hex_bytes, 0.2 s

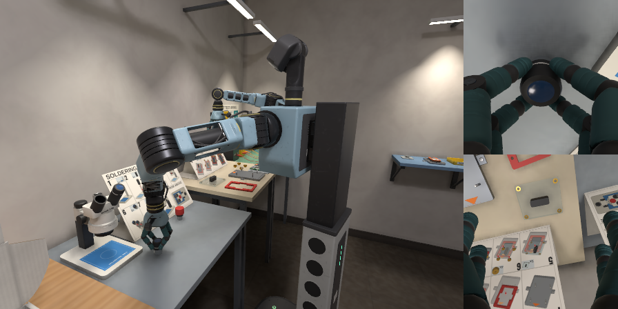R -76 182 1305, 0 100 0, -62 0 -78, 112, tips 19 -66 131, 19 66 131, -19 66 131, -19 -66 131. L -267 513 763, 0 100 0, -100 0 2, 14, tips 19 15 130, 19 -15 131, -19 -11 129, -19 12 130. Base. Camera 559, 0 22 97, 100 -1 0

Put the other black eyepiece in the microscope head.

7FC80180280080080000080080080080080080080080080080080080088083F63F7417B3839FFB800800800800800800800800800800800800800800800
